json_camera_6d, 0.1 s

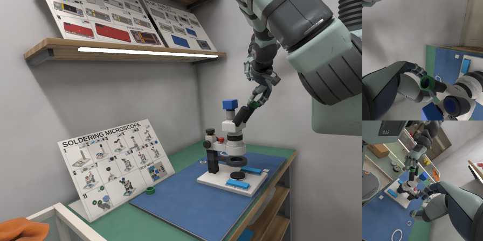R 327 -193 912, 12 98 17, -71 20 -68, 38, tips 13 14 105, 20 64 105, 5 64 105, -8 34 55. L 267 -64 741, -35 78 51, -80 3 -60, 41, tips 14 -12 104, 21 -65 105, 6 -66 105, -9 -35 49. Base. Camera 420, -11 -98 -18
{"right": {"position": [0.327, -0.193, 0.912], "rotation": [0.695, 0.043, -0.717, -0.709, 0.203, -0.675], "gripper": 0.038, "thumb": [0.013, 0.014, 0.105], "index": [0.020, 0.064, 0.105], "middle": [0.005, 0.064, 0.105], "ring": [-0.008, 0.034, 0.055]}, "left": {"position": [0.267, -0.064, 0.741], "rotation": [0.488, 0.622, -0.613, -0.798, 0.032, -0.602], "gripper": 0.041, "thumb": [0.014, -0.012, 0.104], "index": [0.021, -0.065, 0.105], "middle": [0.006, -0.066, 0.105], "ring": [-0.009, -0.035, 0.049]}, "base": [0.000, 0.000, 0.000]}

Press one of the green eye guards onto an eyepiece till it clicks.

{"right": {"position": [0.327, -0.193, 0.912], "rotation": [0.695, 0.044, -0.717, -0.709, 0.203, -0.675], "gripper": 0.038, "thumb": [0.013, 0.013, 0.105], "index": [0.020, 0.064, 0.105], "middle": [0.005, 0.064, 0.105], "ring": [-0.008, 0.034, 0.055]}, "left": {"position": [0.268, -0.064, 0.741], "rotation": [0.488, 0.622, -0.613, -0.798, 0.033, -0.602], "gripper": 0.042, "thumb": [0.013, -0.011, 0.104], "index": [0.020, -0.067, 0.105], "middle": [0.006, -0.067, 0.105], "ring": [-0.009, -0.034, 0.053]}, "base": [0.000, 0.000, 0.000]}
